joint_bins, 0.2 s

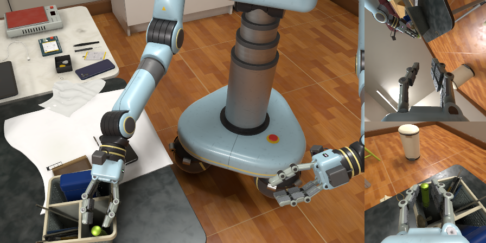R joints 35 -2 59 19 -24 151, 738 -184 134, 85 16 -51, 23 -97 7, 31. L joints 16 17 89 83 -59 -15, 566 176 214, 54 -78 -33, 25 52 -82, 30. Torso joints 211. Camera 1068 156 852, -68 -27 -69, -37 93 0

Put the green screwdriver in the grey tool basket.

119 128 158 116 108 141 76 128 128 128 128 128 128 74 128
